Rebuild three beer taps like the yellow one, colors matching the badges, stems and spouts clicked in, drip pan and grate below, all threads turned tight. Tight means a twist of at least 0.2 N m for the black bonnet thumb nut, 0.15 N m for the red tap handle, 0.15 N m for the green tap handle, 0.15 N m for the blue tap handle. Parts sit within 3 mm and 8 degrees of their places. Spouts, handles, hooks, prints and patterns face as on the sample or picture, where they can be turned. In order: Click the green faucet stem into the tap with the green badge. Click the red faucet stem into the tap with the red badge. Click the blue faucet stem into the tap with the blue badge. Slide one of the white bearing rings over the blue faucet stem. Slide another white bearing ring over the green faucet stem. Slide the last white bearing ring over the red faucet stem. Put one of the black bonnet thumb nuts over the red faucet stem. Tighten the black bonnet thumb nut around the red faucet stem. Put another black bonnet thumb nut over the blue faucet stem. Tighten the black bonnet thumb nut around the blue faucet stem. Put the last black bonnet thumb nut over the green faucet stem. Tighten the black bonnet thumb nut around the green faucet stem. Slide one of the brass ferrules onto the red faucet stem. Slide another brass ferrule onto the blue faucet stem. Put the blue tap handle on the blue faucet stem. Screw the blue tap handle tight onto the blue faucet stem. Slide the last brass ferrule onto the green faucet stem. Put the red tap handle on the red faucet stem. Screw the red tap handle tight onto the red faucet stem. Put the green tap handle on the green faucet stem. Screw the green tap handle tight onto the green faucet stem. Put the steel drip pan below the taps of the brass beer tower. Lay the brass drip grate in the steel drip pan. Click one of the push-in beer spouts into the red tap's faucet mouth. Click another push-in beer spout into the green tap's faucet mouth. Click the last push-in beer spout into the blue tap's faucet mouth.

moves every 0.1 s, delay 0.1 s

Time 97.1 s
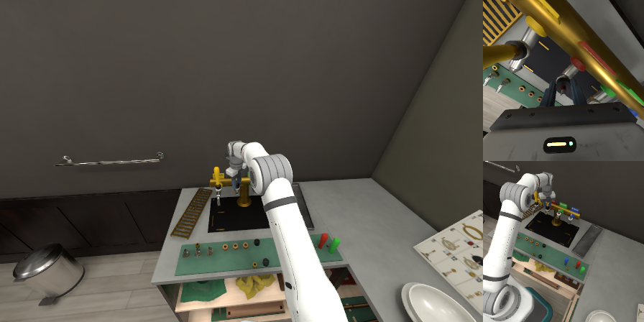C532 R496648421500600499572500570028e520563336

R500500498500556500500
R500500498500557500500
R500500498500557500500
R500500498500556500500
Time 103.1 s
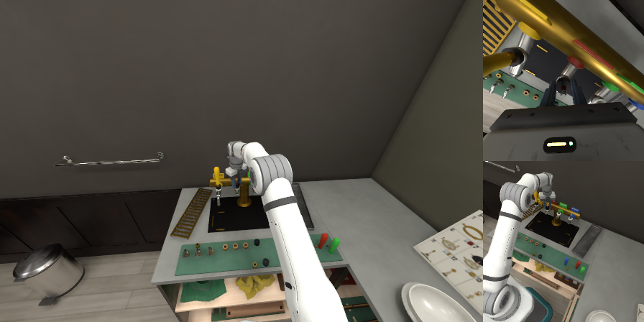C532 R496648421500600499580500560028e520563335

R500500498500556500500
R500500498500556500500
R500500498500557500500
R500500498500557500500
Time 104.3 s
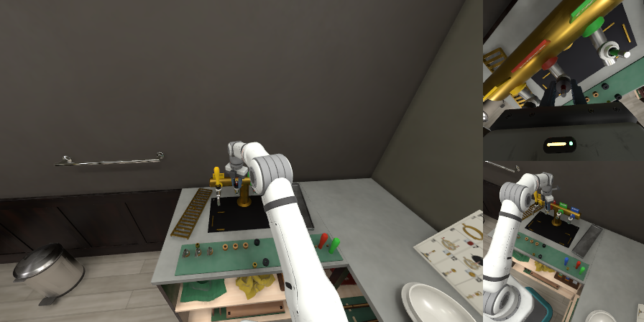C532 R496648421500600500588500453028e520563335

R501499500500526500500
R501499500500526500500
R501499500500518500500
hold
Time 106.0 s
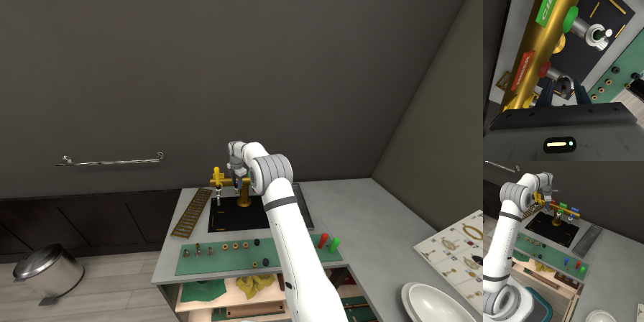C532 R496646421500600500565500424039e521562335

R502463495500498500503
R509473480500490500500
R517493464500483500500
R521514456500480500500
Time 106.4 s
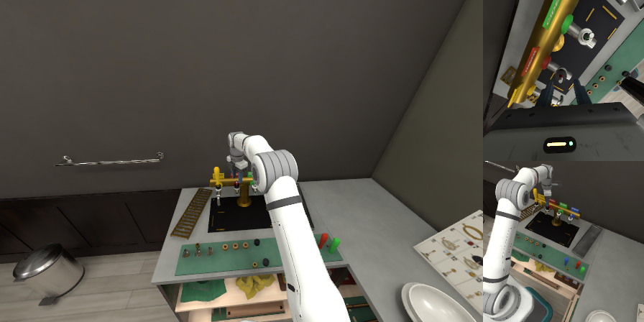C532 R498635418500600500570500428042e522556330

R521528456500480499500
R520535457499480499500
R520535457499480500500
R521534456500480500500
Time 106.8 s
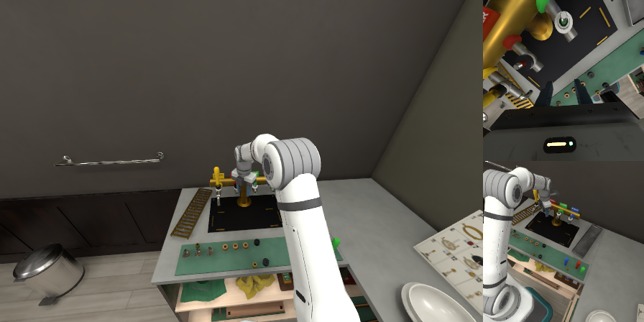C532 R508647397500600500589500455042e528542317

R521534456500480500500
R520534456499480500500
R520535457499480500500
R520534457500480499500
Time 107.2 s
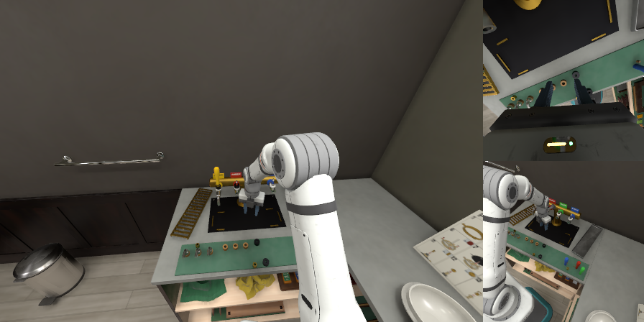C532 R515660380500600500598500480042e530539314

R521534456500480499500
R520534456500480500500
R520534458500480500500
R519532461499482500500
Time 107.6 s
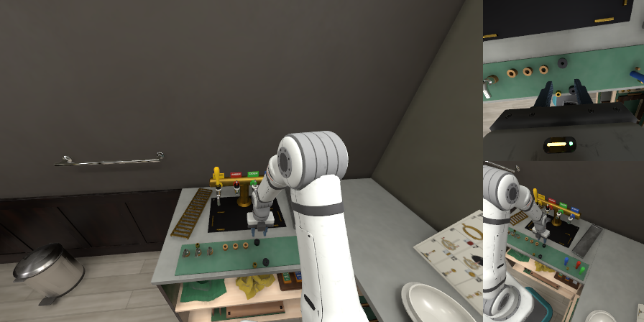C532 R525676359500600500599500513042e533538313

R516527466499484500500
R512519476500488500500
R507512484500493500500
R503506492500497499500
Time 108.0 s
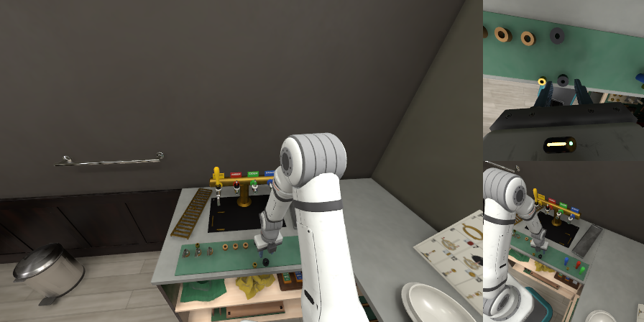C532 R531686348500600500595500533042e535540316

hold
hold
R500499500
hold
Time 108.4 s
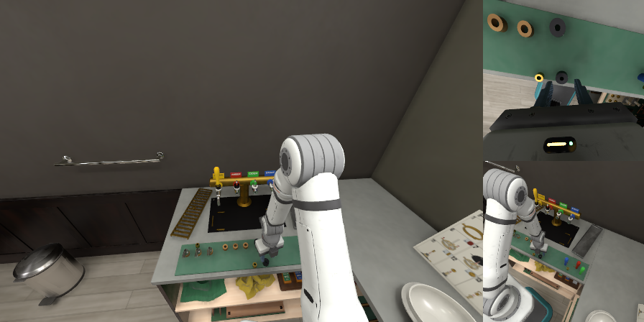C532 R531688346501600500594500535042e535541317

hold
R499505500
R498511499
R497517499500501501500
R498520499
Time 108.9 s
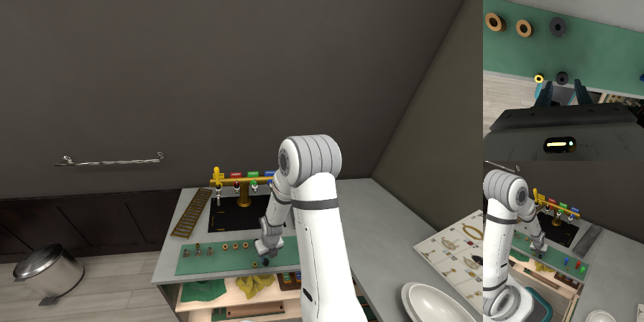C532 R531691345500600500594500535042e534544321

R499518500
R500514500
R500507500500500500500
hold
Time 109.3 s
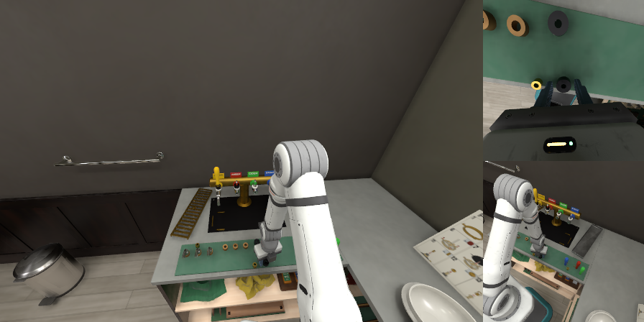C532 R531697345500600500594500534042e533548325

hold
R500500500500500500460
R500500500500500500460
R500500500500500500460
R500500500500500500464
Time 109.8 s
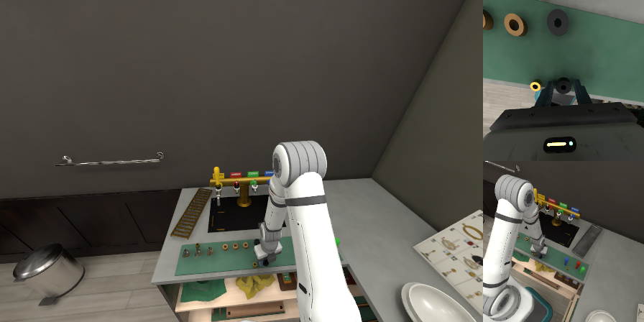C532 R531698345500600499594500534036e533548326

hold
hold
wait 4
R500492500
R500483501500499500500
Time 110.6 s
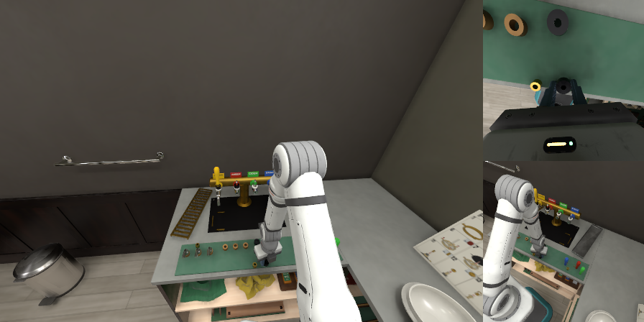C532 R531698345500600499594500534028e533548326

R502470510500493500500
R505461521500485500500
R508458535500475500500
R509460545500467500500
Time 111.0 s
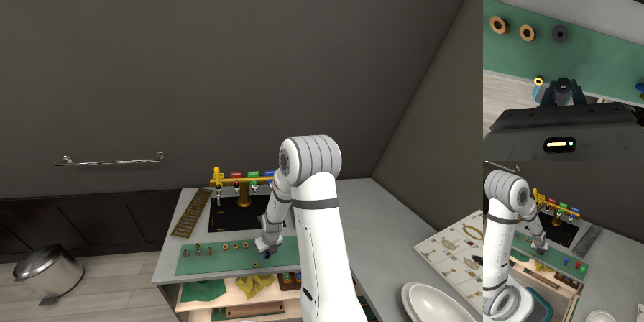C532 R531686350500600499590501544028e536541318

R510461550500464500500
R510462551500464500500
R510462550500464500500
R510462550501464500500
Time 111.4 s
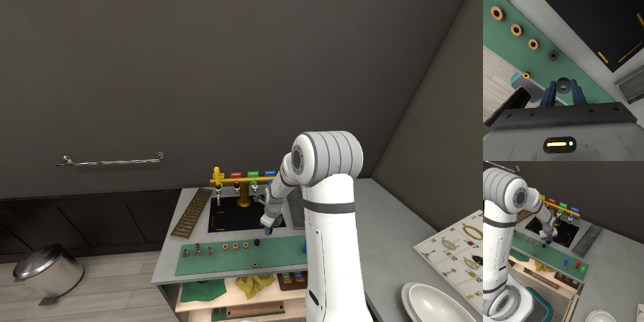C532 R536667373499600499551501586028e540538314

R511462550501464500500
R511462550501464500500
R510462550501464500500
R510462550500464500500
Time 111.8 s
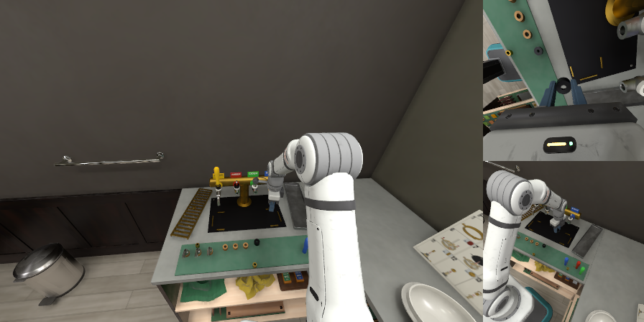C532 R541651394499600499500501600028e542541319

R510461550500464500500
R510463549501464500500
R509468547501466500500
R508475542501470500500
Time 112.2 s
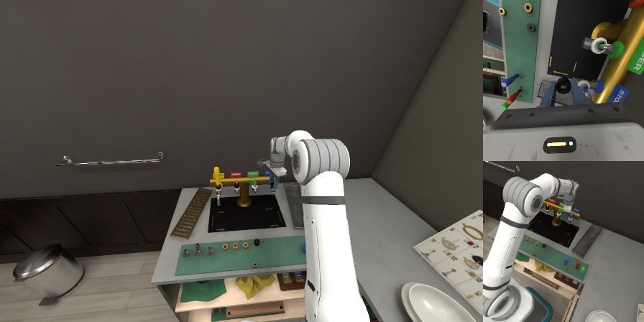C532 R545635415499600498450501586028e544551329

R505493528501480500500
R502508512501491500500
R500509503
hold
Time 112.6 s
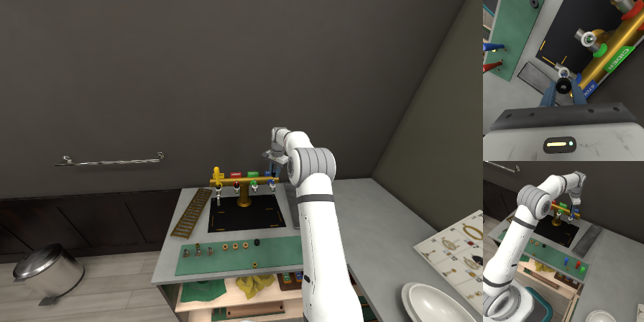C532 R547633425500600499430501572028e545557334

R500500500500500500500
hold
R500500499
R500504499
R500508499
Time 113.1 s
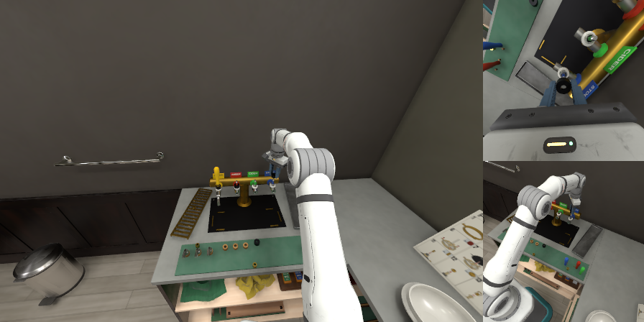C532 R547634425500600499430500572028e545557335

R500510499
R500510500
R500512500
R499515500
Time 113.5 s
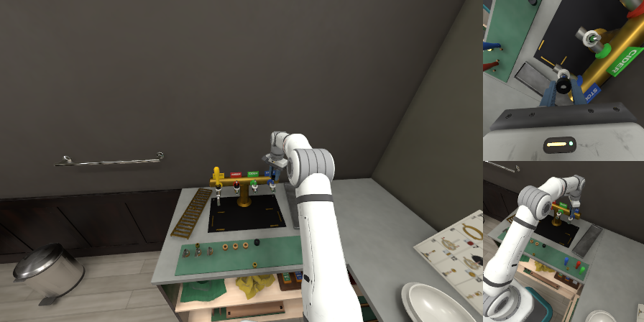C532 R547637425500600499430501572028e545558335

R499517500
R500518499
R500514500
R500509500
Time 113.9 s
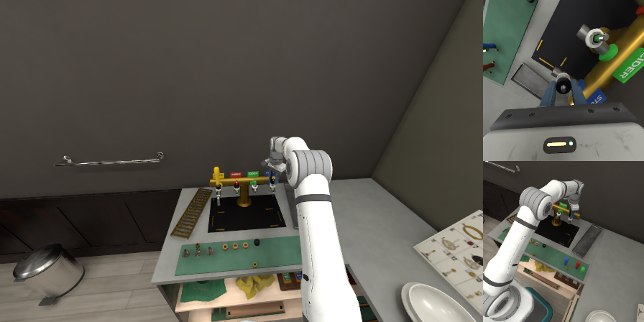C532 R547646425500600499430501572028e545560337

R500504499
R500502499
hold
hold
R500502499500523500500
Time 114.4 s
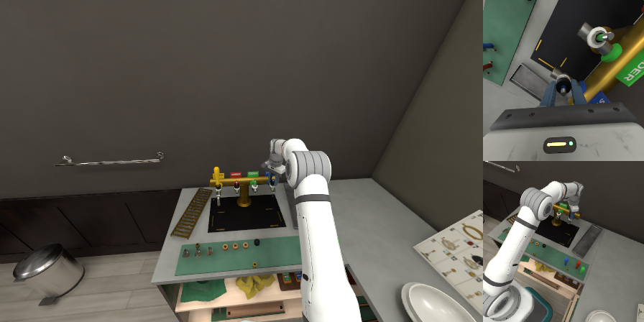C532 R547647425500600499430501572028e545560337

R500502499500545500500
R500502500500555500500
R500502500500556500500
R500502500500556500500
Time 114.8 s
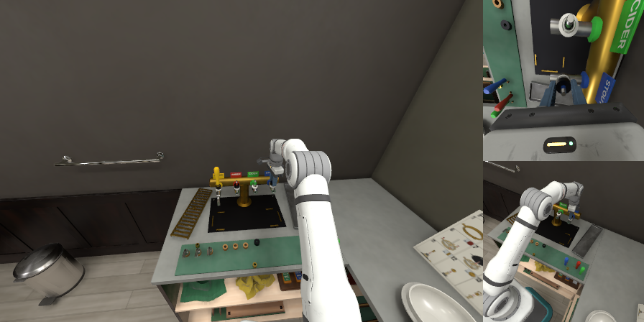C532 R547647425500600499495501600028e545560337

R500502500500556500500
R500502500500557500500
R500502500500557500500
R500502500500556500500
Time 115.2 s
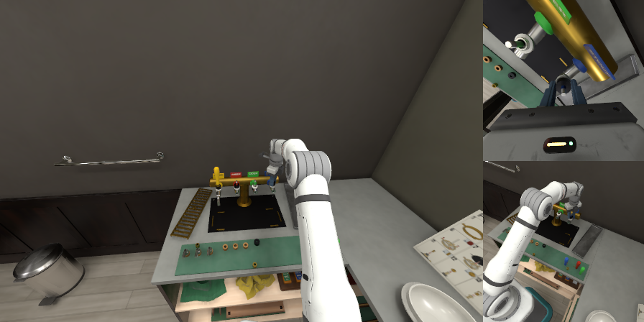C532 R547647425500600499562501578028e545560337

R500502499500556500500
R500502499500556500500
R501502499500557500500
R501502499499557500500
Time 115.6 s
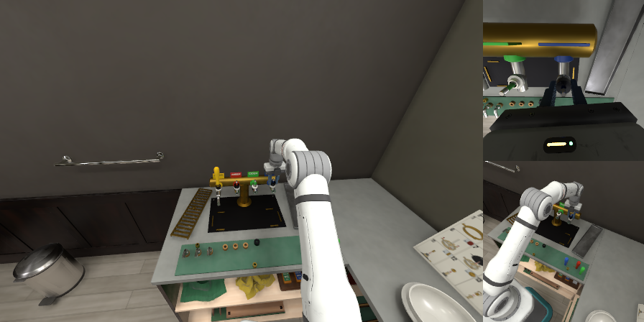C532 R547647425500600500600500508028e545560337

R501502499499556500500
R501502499500556500500
R500502499500557500500
R500502499499557500500
